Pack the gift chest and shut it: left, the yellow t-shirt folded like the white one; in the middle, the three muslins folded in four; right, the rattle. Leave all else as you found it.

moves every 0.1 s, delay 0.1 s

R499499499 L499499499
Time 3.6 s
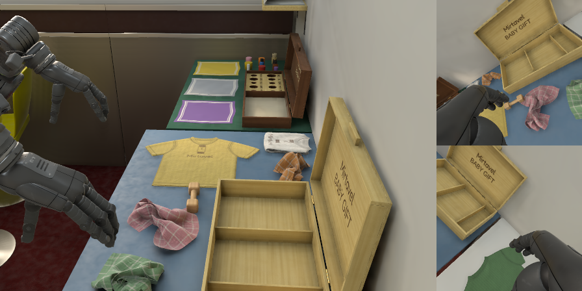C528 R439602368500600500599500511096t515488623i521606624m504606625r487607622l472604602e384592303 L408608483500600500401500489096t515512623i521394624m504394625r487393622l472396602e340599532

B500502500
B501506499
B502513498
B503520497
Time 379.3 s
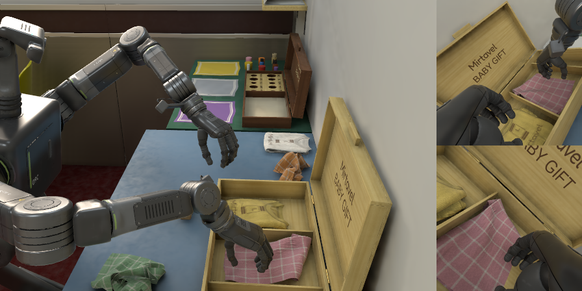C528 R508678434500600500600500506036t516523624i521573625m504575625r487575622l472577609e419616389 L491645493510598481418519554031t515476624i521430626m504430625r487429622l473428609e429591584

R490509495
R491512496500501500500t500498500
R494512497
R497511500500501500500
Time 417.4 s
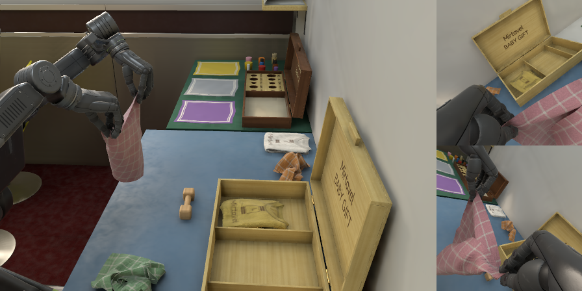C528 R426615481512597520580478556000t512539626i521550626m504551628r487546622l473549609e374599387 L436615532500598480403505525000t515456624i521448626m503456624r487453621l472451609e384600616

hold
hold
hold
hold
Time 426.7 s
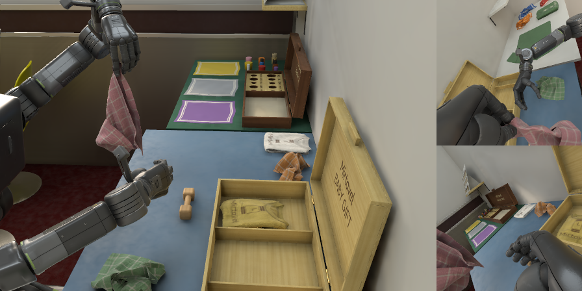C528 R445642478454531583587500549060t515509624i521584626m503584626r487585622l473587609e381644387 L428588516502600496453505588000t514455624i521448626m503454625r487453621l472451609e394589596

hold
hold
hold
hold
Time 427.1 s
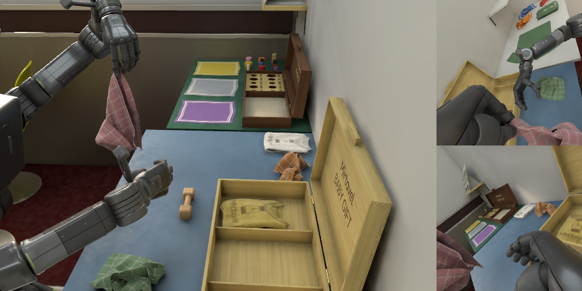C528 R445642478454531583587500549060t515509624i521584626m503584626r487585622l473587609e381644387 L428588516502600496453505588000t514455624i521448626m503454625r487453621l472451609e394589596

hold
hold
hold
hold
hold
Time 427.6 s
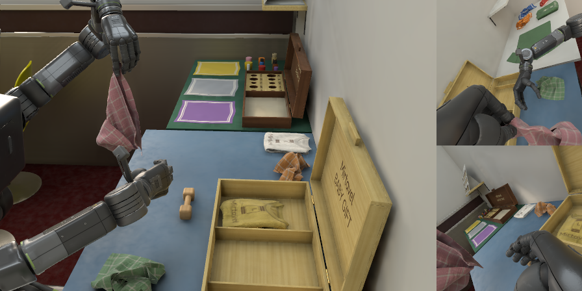C528 R445642478454531583587500549060t515509624i521584626m503584626r487585622l473587609e381644387 L428588516502600496453505588000t514455624i521448626m503454625r487453621l472451609e394589596

hold
hold
R499498503500498500500t500503500m501498499r500499500l500499500
R499498505500496500500t500508500i500494500m501493499r500493500l500493500e507497506
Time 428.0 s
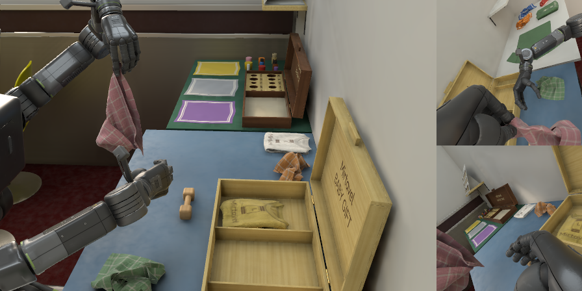C528 R445642479453531583587500550059t515510624i521584626m504584626r487585622l473586609e381644387 L428588516502600496453505588000t514455624i521448626m503454625r487453621l472451609e394589596

R500497509501494501500t500513500i500489500m500488500r500488500l500488500
R500496513501493501500t500512500i500488500m500488500r500488500l500489500
R499495516501490501500t500510500i500488500m500490500r500489500l500490500
R499495518502488501500t501505499i500496499m500498499r500494500l500495500e520508525
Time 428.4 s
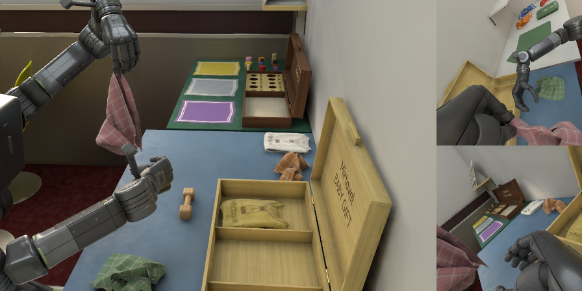C528 R445641483446530578582500557034t515522624i521573626m504571625r487572622l473574609e385644391 L428588516502600496453505588000t514455624i521448626m503454625r487453621l472451609e394589596

R499495520502488502500t500499500i500498500m500499500r500498500l500499500e521509529
R499496520502488502500t500499500i500499500r500499500l500499500e520504529
R498495519502488502500t501511498i500492499m500496500
R498496518502488502500t500501500i500498500m500498500
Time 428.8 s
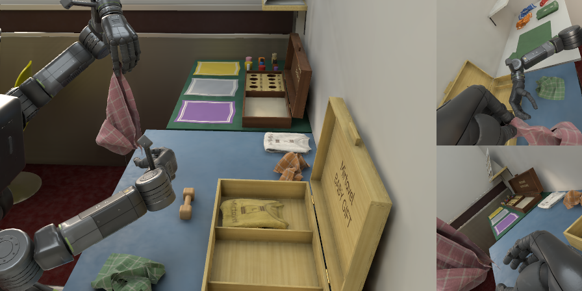C528 R444639490432526568571500571029t515525624i521568625m504569625r487568622l473570609e393646402 L428588516502600496453505588000t514455624i521448626m503454625r487453621l472451609e394589596

R499495517502489502500t500505499i500497499m500498499
R499495515501491501500t499497501i500503500m500500501
R499497511501493501500m500500501e510502523
R499498507501496500500t500497501i500502501e506505517
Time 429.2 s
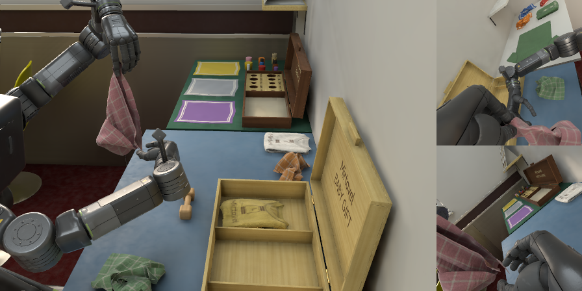C528 R444637497421522557558500581023t515528624i521566625m504567626r487568622l473570609e400645415 L428588516502600496453505588000t514455624i521448626m503454625r487453621l472451609e394589596

R499499503500498500500
hold
R499499499500500500500
hold
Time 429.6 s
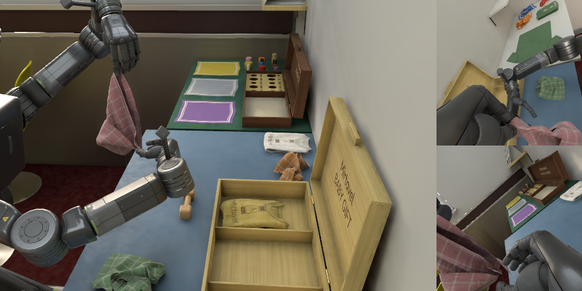C528 R444637498420522555557500582025t515527624i521567626m504567626r487568622l473570609e401645418 L428588516502600496453505588000t514455624i521448626m503454625r487453621l472451609e394589596

hold
hold
R497499500500502500500
R495498500500504500500
R493498499500506500500
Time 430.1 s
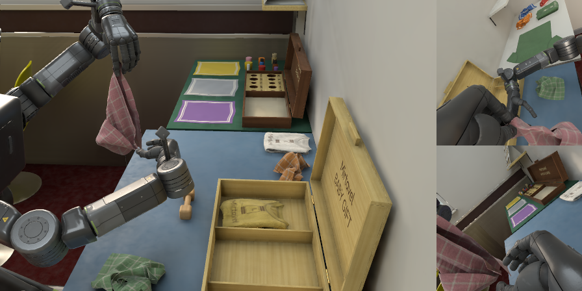C528 R444637498421522557558500581025t515527624i521567626m504567626r487568622l473570609e400646415 L428588516502600496453505588000t514455624i521448626m503454625r487453621l472451609e394589596

R491498499501508500500
R489499500501509500500
R488499501500510500500
R488499502500510500500
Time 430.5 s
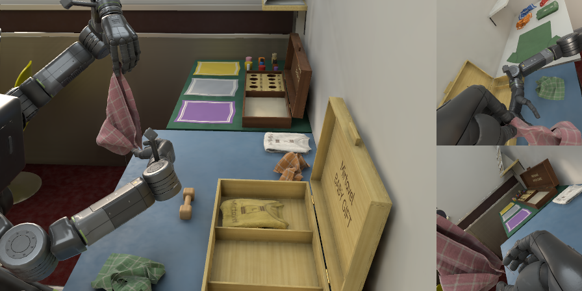C528 R440637498428522566567500574025t515527624i521567626m504567626r487568622l473570609e395649406 L428588516502600496453505588000t514455624i521448626m503454625r487453621l472451609e394589596

R489499503500509500500
R490499505500507500500
R491499507500507500500
R492499509500506500500
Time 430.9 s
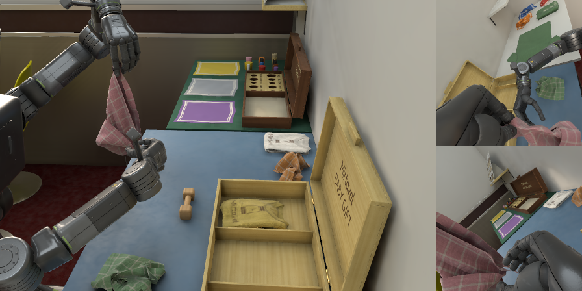C528 R437637500436522574576500565025t515527624i521567626m504567626r487568622l473570609e391651400 L428588516502600496453505588000t514455624i521448626m503454625r487453621l472451609e394589596

R492499509500505500500
R493499508500504500500
R495499506500504500500
R496498505
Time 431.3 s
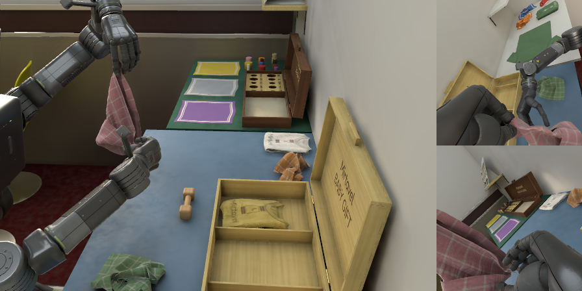C528 R434637504442522579581500559025t515527624i521567626m504567626r487568622l473570609e389650398 L428588516502600496453505588000t514455624i521448626m503454625r487453621l472451609e394589596

R497498504500502500500
R498499502
hold
hold
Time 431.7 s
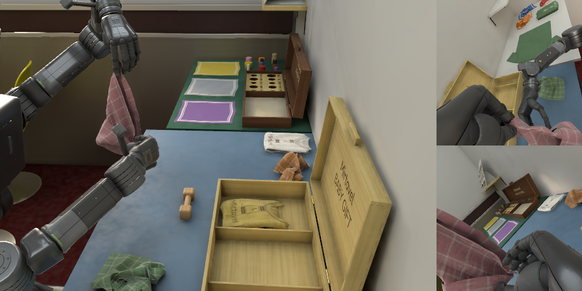C528 R434637505444522580582500557025t515527624i521567626m504567626r487568622l473570609e389650398 L428588516502600496453505588000t514455624i521448626m503454625r487453621l472451609e394589596

R499499500
hold
hold
R500498501500496499500
R500498503500491499500
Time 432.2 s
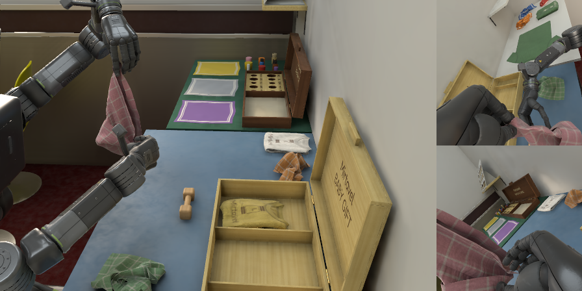C528 R434637505444522580582500558025t515527624i521567626m504567626r487568622l473570609e389650398 L428588516502600496453505588000t514455624i521448626m503454625r487453621l472451609e394589596

R501497504500489500500
R501497503500490500500
R500497501500494500500
hold
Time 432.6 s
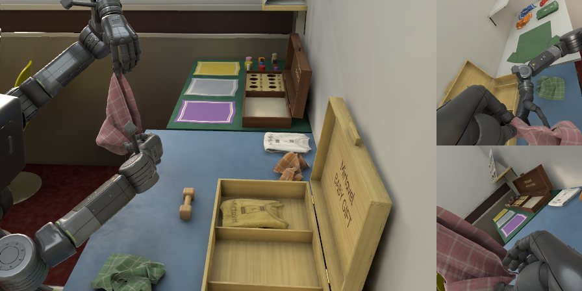C528 R434636506433522571572500569025t515527624i521567626m504567626r487568622l473570609e394651405 L428589516502600496453505588000t514455624i521448626m503454625r487453621l472451609e394589596

hold
hold
R499499500
hold
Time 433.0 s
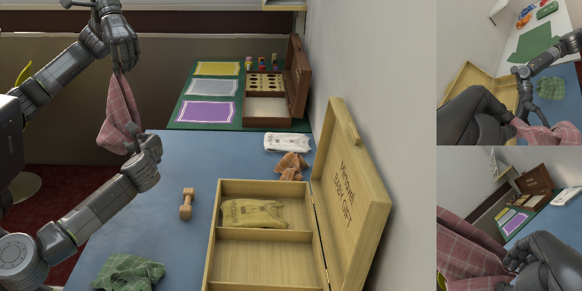C528 R434636506433522571572500569025t515527624i521567626m504567626r487568622l473570609e394651405 L428588516502600496453505588000t514455624i521448626m503454625r487453621l472451609e394589596

hold
R500499501t500505500i500494500m500494500r500494500l500495500
R501499502
R501499503t500505500i500494500m500494500r500494500l500495500
R501499502t500504500i500494500m500494500r500494500l500495500
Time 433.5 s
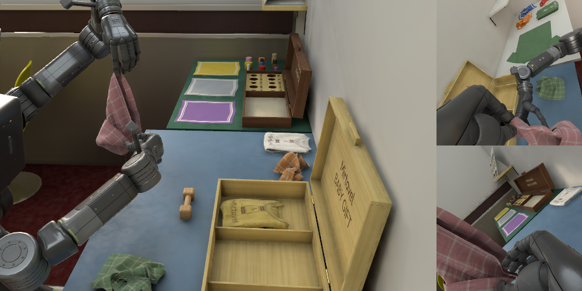C528 R435636507433522571572500569015t515531624i521562626m504561626r487562622l473565609e394651406 L428588516502600496453505588000t514455624i521448626m503454625r487453621l472451609e394589596

R502499502t500504500i500494500m500494500r500494500l499495500
R502499502t500504500i500493499m500494499r500494500l500495500
R502499503t500505500i500493499m500494499r500494500l500494500
R501499502t500505500i500494500m500494500r500494500l500494500
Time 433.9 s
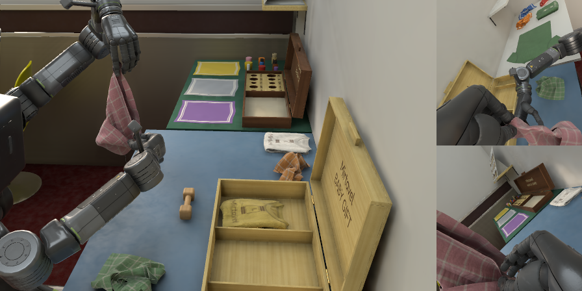C528 R436636508433522571572500569003t515536624i521554625m504554625r487555622l473559609e395650407 L428588516502600496453505588000t514455624i521448626m503454625r487453621l472451609e394589596

R500499501t500505500i500496500m500495500r500494499l500494500
Rt500506500i500495499m500495500r500495499l500494500
Rt500508499l500495500
Ri499497499m500498499
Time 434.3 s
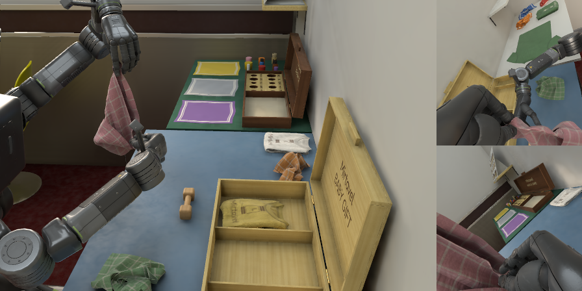C528 R436636508433522571572500569000t515538626i521550626m504548626r487548621l472551610e395650408 L428588516502600496453505588000t514455624i521448626m503454625r487453621l472451609e394589596

Rt501516495i499492497m500496498
Rt503527488i498485494m501493496
Rt505534482i497480491m501490495
hold
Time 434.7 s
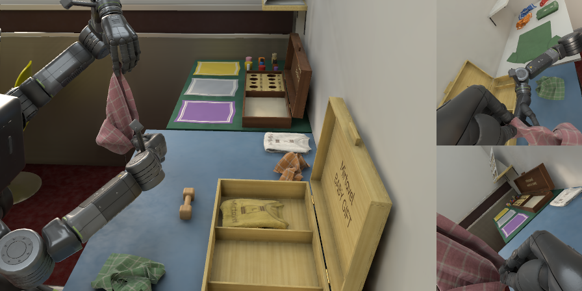C528 R436636508433522571572500569000t514544624i522550625m504547626r487547621l473549610e395650408 L428588516502600496453505588000t514455624i521448626m503454625r487453621l472451609e394589596

hold
Rt504530484m499490494
Ri496481491
hold
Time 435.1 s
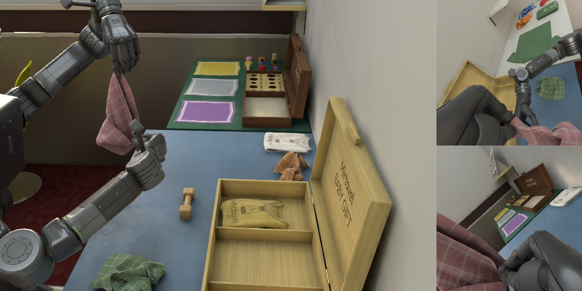C528 R436636508433522571572500569000t514545624i523549625m505547626r487547621l473549610e395650408 L428588516502600496453505588000t514455624i521448626m503454625r487453621l472451609e394589596

hold
hold
hold
hold
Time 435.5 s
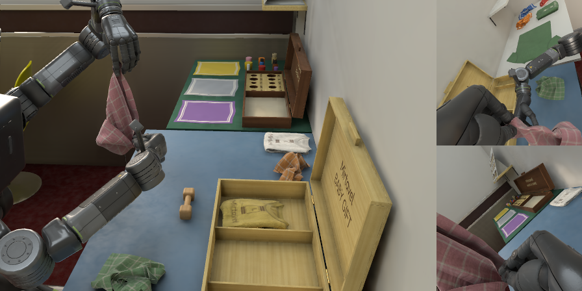C528 R436636508433522571572500569000t514545624i522549625m504547625r487547621l473549610e395650408 L428588516502600496453505588000t514455624i521448626m503454625r487453621l472451609e394589596

hold
hold
R499498499499500499500 L499499501500499500500
R498498498499501498500 L499499502500498500500
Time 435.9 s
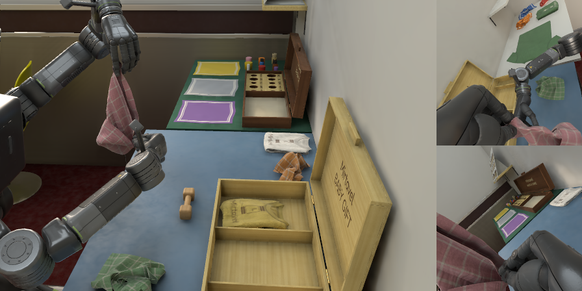C528 R436636508433522571572500569000t514545624i522549625m504547625r487547621l473549610e395650408 L428588516502600496453505588000t514455624i521448626m503454625r487453621l472451609e394589596

R498497496498502497500 L499499504500497500500
R498497494496503496500e497490490 L499499505500497500500
R498496493495504495500e496486488 L500500507499496500500
R497495493495505494500 L500501509499495501500
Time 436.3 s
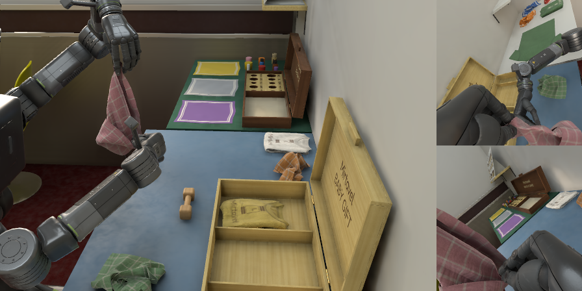C528 R436636506437530572575499566000t514545624i522549625m504547625r487547621l473549610e394646404 L428589518502600495449505586000t514455624i521448626m503454625r487453621l472451609e393589598

R497495493494505494500 L500501509499494501500
R497495492494505494500t501498501i499501500m500504500r500504500l500504500 L500501508499494501500
R497495492494505494500t505530484i497481491m501491495r500500501l500500499 L500500508499494500500
R497494493494505495500l500499500 L500500508499494500500
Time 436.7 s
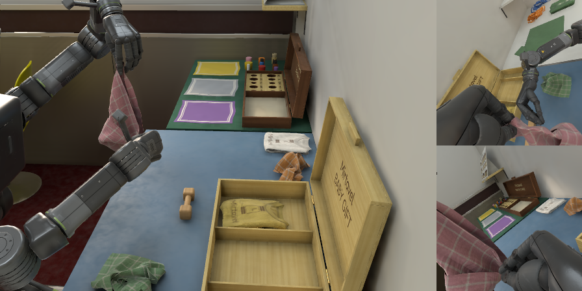C528 R436635504445539573579498561000t514544624i522551626m504549625r487549621l473551609e392642400 L429589521501600494442506581000t514455624i521448626m503455625r487453621l472451609e392590601

R497493493494505495500r500498500 L501501508499494500500
R497494493494505495500t501496501i500501500m499503500r500503499l500503500 L501502508500494501500
R497494493493505495500m498503500 L500502508500495501500
R497493494493504495500t500497500 L500502508499495500500
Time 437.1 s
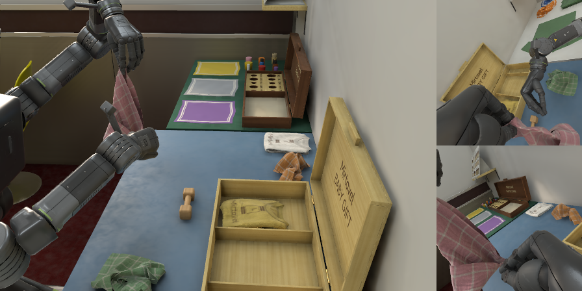C528 R435633500454551573584497554000t514544624i522553626m504550626r487550621l473552609e389635394 L429591525501600493435506576000t514455624i521448626m503455625r487453621l472451609e390591604

R497493495494504495500t500500499i500498499 L500502507499495500500
R497494496495503496500t500502499 L500502506499495500500
R498496496496503497500t501503498i500497499m500499499 L500501504
R498497497t501503499 L500500502500498500500
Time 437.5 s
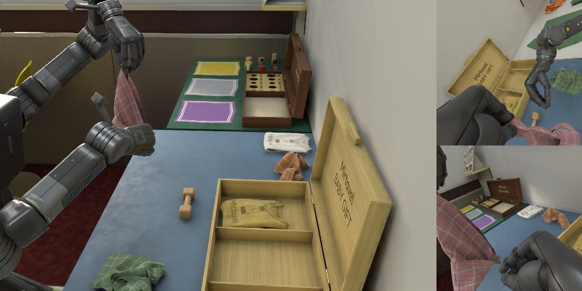C528 R435631498461559571586496550000t514544623i522552626m503551626r487551621l473553609e387630392 L430592528501600492430507571000t514455624i521448626m503455625r487453621l472451609e389592607

R498498499499501499500
Rm501499500
L498499500
hold
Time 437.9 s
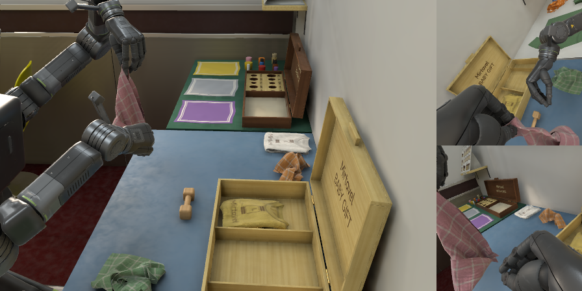C528 R435631498462560571587496550000t514543623i522552626m504550626r487551621l473553609e387629392 L430592528501600492430506571000t514455624i521448626m503455625r487453621l472451609e389592607

Rm500499499
hold
hold
hold
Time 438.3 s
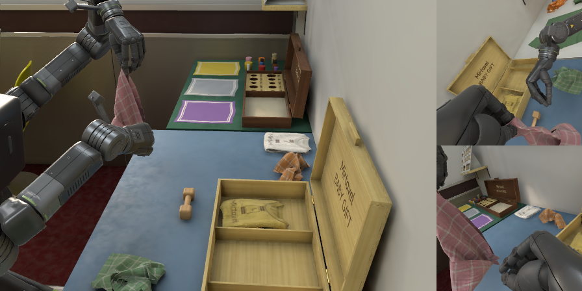C528 R435631498462560571587496550000t514543623i522552626m504550625r487551621l473553609e387629392 L430592528501600492430506571000t514455624i521448626m503455625r487453621l472451609e388592607

hold
hold
hold
hold
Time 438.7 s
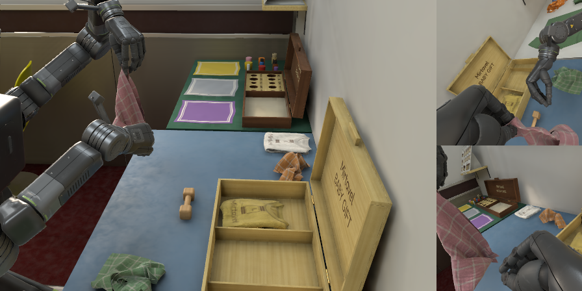C528 R435631498462560571587496550000t514543623i522552626m504550625r487551621l473553609e387629392 L430592528501600492430506571000t514455624i521448626m503455625r487453621l472451609e388592607

hold
hold
hold
hold
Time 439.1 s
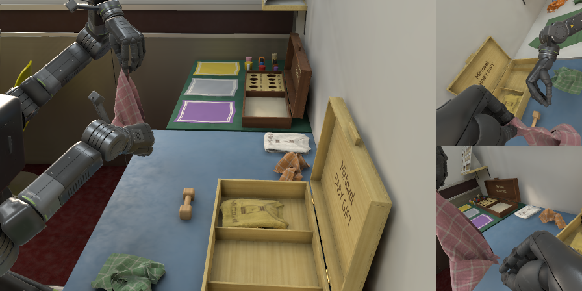C528 R435631498462560571587496550000t514543623i522552626m504550625r487551621l473553609e387629392 L430592528501600492430506571000t514455624i521448626m503455625r487453621l472451609e388592607

Ri500498500
hold
hold
R499499499t500501500i500499500m501500500r500501501l500501500 L499499499500501500500
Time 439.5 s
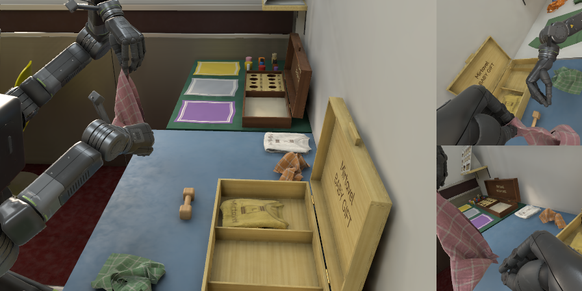C528 R435631498462560571587496550000t514544623i522552626m504550625r487551621l473553609e387629392 L430592528501600492430506571000t514455624i521448626m503455625r487453621l472451609e388592607

R500499499501499501500t500493500i500508501m500507500r500508501l499507501 L499498499500502500500
R501500499502499501500t500483500i500516500m500513501r500516501l498515501 L499498499500504500500
R501501499502499502500t500480500i501518500m500514500r501513500l500517500 L498498498500506500500
R501502498502499502500i499514500m500512500r501508499l501511499 L498499497500507500500
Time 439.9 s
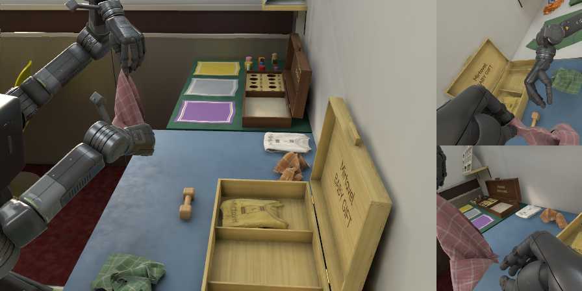C528 R435631498461558571586496550013t514533624i522561627m504560626r487562622l471564610e387630392 L430592528501600492433506574000t514455624i521448626m503455625r487453621l472451609e389592606

R502502498503499502500t501494500i499507499r500506499l501506499 L498499497500508500500
R502502497503499502500i499501499m500504500 L498498497500509500500e502501498
R502501497503499502500t501500501l500501500 L498497497500509500500
R502502498503499502500i499499499 L498498497500509500500
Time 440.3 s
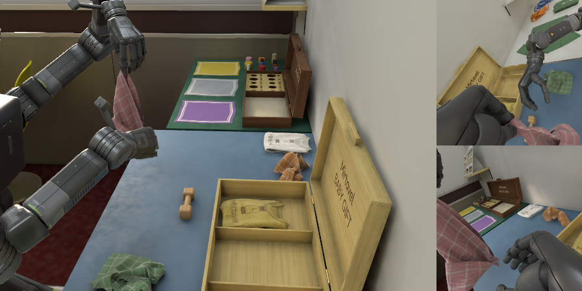C528 R436632497458554573586497552032t515523624i522570626m504569625r487570621l472573609e388633392 L430592527500600492442506581000t514455624i521448626m503455625r487453621l472451609e390593605

R502502498503498503500 L499498497500509500500
R502502498503498503500t500501500 L499498497500509500500
R502502498503499502500 L499498497500509499500
R502502498503499502500 L498498497500509499500
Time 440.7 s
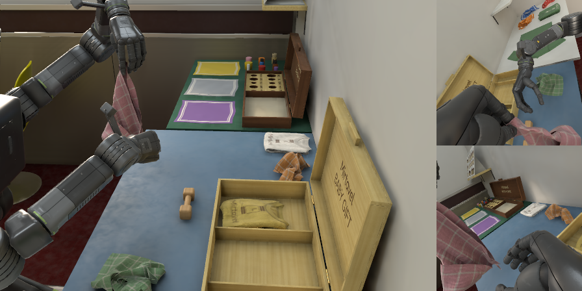C528 R438634496454549574584498554031t515523624i521570625m504570625r487570621l473573609e388637393 L430591525499600492455506589000t514455624i521448626m503454625r487453621l472451609e393594603

R502502498504499502500 L497498497500510500500
R502502498504499502500 L498498497500510500500
R502502498503498502500 L498499497500509500500
R502502498503498503500 L498498497500509500500
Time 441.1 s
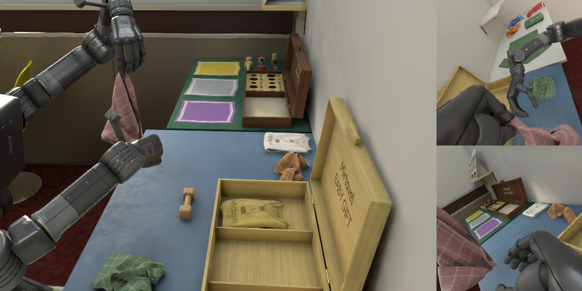C528 R439635496451544575583498555031t515524624i521570625m504570625r487570621l473573609e388640394 L429591524498600492468507594000t514455624i521449626m503454625r487453621l472451609e395595601

R502502498503499503500 L498498497500509500500
R502502498503499502500 L498498497500509500500
R502502497503499502500 L498498497500509500500
R502502498503498502500 L498498497500509500500
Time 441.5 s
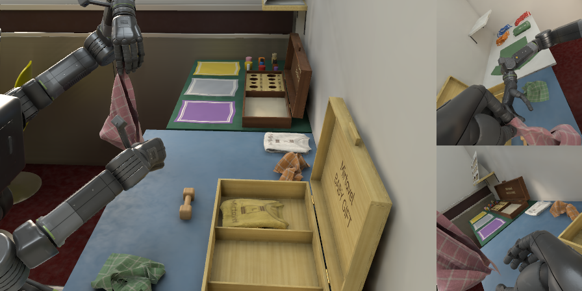C528 R440636495448538576582499557031t515524624i521570625m504570625r487570621l473573609e389643395 L429590523497600493480507598000t514455623i521449626m503454625r487453621l472451609e397595598

R502502498503498502500 L498498497500509499500e504499493
R502502498503499502500 L499499497500509499500
R502502498503499503500 L498498497500509500500
R502502498503499503500 L498498497500509500500
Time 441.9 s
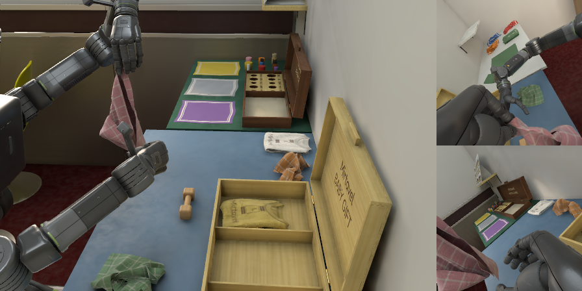C528 R441637494445533577581499558031t515524624i521570625m504570625r487570621l473573609e389646396 L429590522497600493493507600000t513455623i521449626m502454625r487453621l472451609e399595595

R502502498503499502500 L498498497500509500500
R503502498503499502500 L498499497500509500500
R502502498503498502500 L498498497500509500500
R501502498503498503500 L498498498501509500500
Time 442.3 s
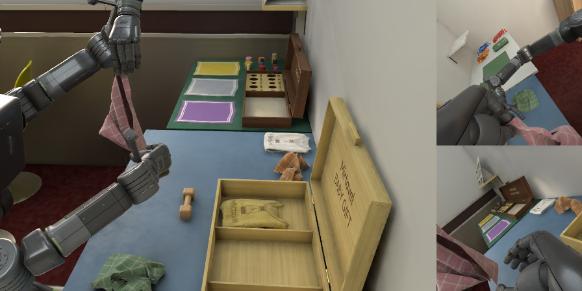C528 R443638493443528577580500560031t515524624i521570625m504570625r487570621l473573609e389648397 L428590521496600493505507600000t513455623i521449626m502454625r487453621l472451609e401595592

R502502498503499503500 L498498497501509500500
R502501499503499502500 L498498497500508500500
R501501499502499501500 L498498498500507499500
R500501499501499501500 L499499499500505499500
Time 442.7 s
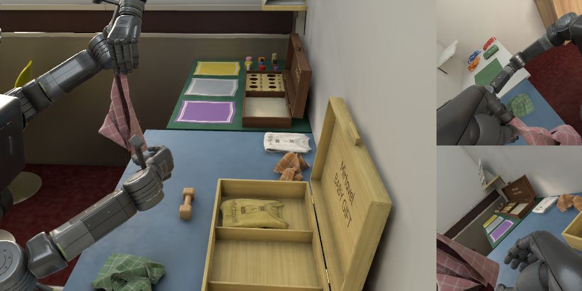C528 R444639492440523577579500561031t515524624i521570625m504570625r487570621l473573609e390650399 L428589520495600495517506598000t513455623i521449626m502454625r487453621l472451609e403595588

L499499499500504500500
R500499500501500500500 Le500499498
hold
hold
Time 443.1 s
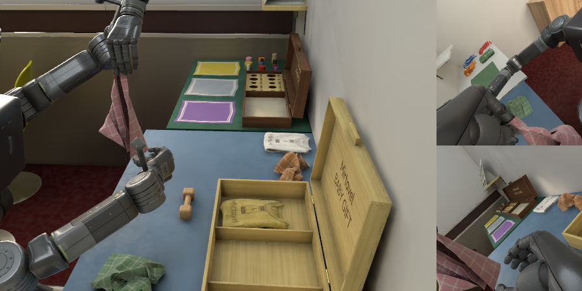C528 R444639492440522577579500562031t515524624i521570625m504570625r487570621l473573609e390651400 L428589519495600495522506597000t513455623i521449626m502454625r487453621l472451609e403595587

hold
hold
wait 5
R498499500500501500500
R497499500500502500500 L498499500500499500500
